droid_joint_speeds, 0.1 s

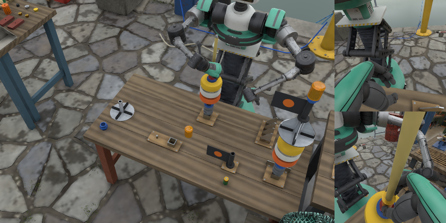R joints 98 14 -73 62 126 -106 -47, 463 -2 382, -41 -18 -89, -41 91 0, 22, tips 16 27 124, 24 63 126, 7 64 126, -10 40 65, -22 39 59. L joints 97 49 -106 94 116 -104 -96, 370 256 186, -22 41 -89, 87 48 1, 18, tips 15 -30 124, 23 -63 125, 6 -64 125, -10 -40 66, -21 -39 60. Torso joints 191. Base. Camera 1692 352 1523, -58 -30 -76, -44 90 -2

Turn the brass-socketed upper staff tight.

[0.04, 0.16, -0.10, 0.18, 0.11, 0.22, 0.15, 0.94, 0.000, 0.017, -0.001, -0.002, -0.010, -0.002, 0.000, 0.000, 0.000, 0.000, 0.000, 0.000, 0.000, 0.000, 0.000, 0.01, 0.00, 0.00, 0.02, 0.00, 0.00, 0.02, 0.81, 0.000, 0.000, 0.000, 0.000, 0.000, 0.000, 0.000, 0.000, 0.000, 0.000, 0.000, 0.000, 0.000, 0.000, 0.000, -0.002, 0.000, 0.000, 0.00]
